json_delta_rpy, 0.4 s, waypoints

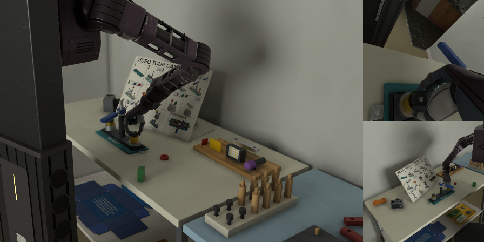R 334 -11 65, 0 -1 -100, -55 84 -1, 21, tips 12 22 104, 20 56 105, 5 56 105, -8 34 52, -17 33 47. Base. Camera -731 -972 636, 77 54 -34, 58 -81 3

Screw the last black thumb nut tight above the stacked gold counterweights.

{"arm": {"position": {"x": -0.7, "y": 0.6, "z": 0.7}, "rotation": {"roll": 0.2, "pitch": 0.3, "yaw": -38.7}, "grip": 0.07, "thumb": {"thumb_x": 3.0, "thumb_y": 14.0, "thumb_z": -4.0}, "index": {"index_x": -1.0, "index_y": -9.0, "index_z": -3.0}, "middle": {"middle_x": 0.0, "middle_y": -6.0, "middle_z": -2.0}, "ring": {"ring_x": 0.1, "ring_y": -0.1, "ring_z": -2.5}, "little": {"little_x": 0.0, "little_y": 0.0, "little_z": -2.0}}}
